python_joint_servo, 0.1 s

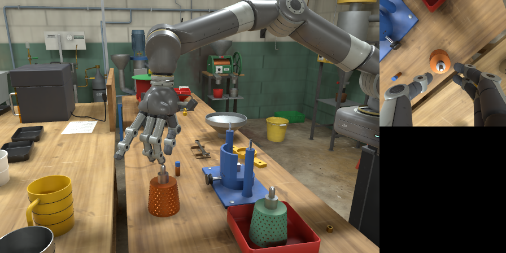R joints 26 55 37 60 -51 81 -54, 780 -81 177, 8 6 -100, 80 59 10, 47, tips 0 -36 176, 30 34 178, 0 34 178, -30 125 157. Torso joints 812. Camera 982 648 486, -35 -89 -30, -93 37 0
arm.servo_j([0.451, 0.966, 0.648, 1.049, -0.898, 1.418, -0.936])
arm.gripper.move(0.047)
arm.move_thumb(0.000, -0.036, 0.176)
arm.move_index(0.030, 0.034, 0.178)
arm.move_middle(0.000, 0.034, 0.178)
arm.move_ring(-0.030, 0.125, 0.157)
torso.move(0.812)

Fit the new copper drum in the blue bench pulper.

arm.servo_j([0.451, 0.971, 0.647, 1.051, -0.897, 1.410, -0.932])
arm.move_index(0.030, 0.033, 0.178)
